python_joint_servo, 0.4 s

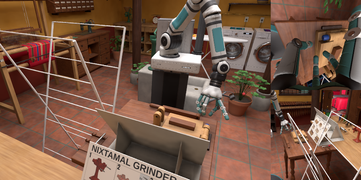R joints -49 31 125 120 -27 -17, 436 284 91, 41 -14 -90, 44 -83 33, 42, tips 0 -29 147, 112 -37 129, 18 24 146, -16 23 146, -112 -37 130. Torso joints 719. Base. Camera 1342 195 649, -84 -30 -45, -33 94 0
arm.servo_j([-0.859, 0.535, 2.175, 2.093, -0.476, -0.294])
arm.gripper.move(0.042)
arm.move_thumb(0.000, -0.029, 0.147)
arm.move_index(0.112, -0.037, 0.129)
arm.move_middle(0.018, 0.024, 0.146)
arm.move_ring(-0.016, 0.023, 0.146)
arm.move_little(-0.112, -0.037, 0.130)
torso.move(0.719)
base.move(0.000, 0.000, 0.000)

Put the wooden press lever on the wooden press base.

arm.servo_j([-0.759, 0.444, 2.336, 1.755, -0.261, -0.149])
arm.move_thumb(0.000, -0.028, 0.147)
arm.move_index(0.113, -0.036, 0.129)
arm.move_middle(0.017, 0.024, 0.146)
arm.move_little(-0.113, -0.037, 0.130)
